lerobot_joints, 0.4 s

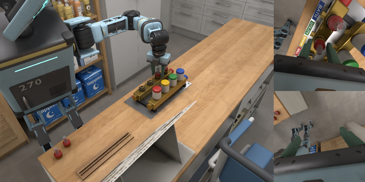R joints 40 133 5 117 -42 91 -157, 307 -394 344, 0 0 -100, 0 -100 0, 110. L joints 127 105 -100 120 -91 95 135, 304 526 94, 0 0 -100, 88 48 0, 40. Torso joints 440. Base. Camera 989 -93 763, -62 43 -65, 59 80 -3
{"right_j1.pos": 39.5, "right_j2.pos": 132.9, "right_j3.pos": 5.5, "right_j4.pos": 116.5, "right_j5.pos": -42.1, "right_j6.pos": 91.4, "right_j7.pos": -157.3, "right_grip.pos": 100, "left_j1.pos": 126.8, "left_j2.pos": 104.6, "left_j3.pos": -100.0, "left_j4.pos": 120.3, "left_j5.pos": -91.1, "left_j6.pos": 94.8, "left_j7.pos": 134.8, "left_grip.pos": 37, "t1.pos": 439.8, "forward.pos": 0.0, "left.pos": 0.0, "turn_left.pos": 0.0}

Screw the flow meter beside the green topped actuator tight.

{"right_j1.pos": 39.6, "right_j2.pos": 132.9, "right_j3.pos": 5.5, "right_j4.pos": 116.5, "right_j5.pos": -42.1, "right_j6.pos": 91.5, "right_j7.pos": -157.3, "right_grip.pos": 100, "left_j1.pos": 126.7, "left_j2.pos": 104.6, "left_j3.pos": -99.9, "left_j4.pos": 120.3, "left_j5.pos": -91.1, "left_j6.pos": 94.8, "left_j7.pos": 134.8, "left_grip.pos": 0, "t1.pos": 439.7, "forward.pos": -0.1, "left.pos": 0.0, "turn_left.pos": 0.0}
